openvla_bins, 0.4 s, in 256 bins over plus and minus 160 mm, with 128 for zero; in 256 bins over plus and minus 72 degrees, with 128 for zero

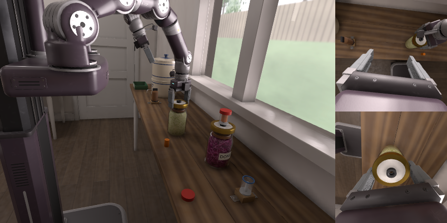R 56 -39 979, -7 93 37, 78 -18 60, 91. L -89 -282 1056, 40 83 38, 14 36 -92, 94. Base. Camera 1219, 7 -93 -35

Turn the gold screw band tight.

127 132 129 126 151 137 221 127 128 127 128 128 128 255 128 128 128
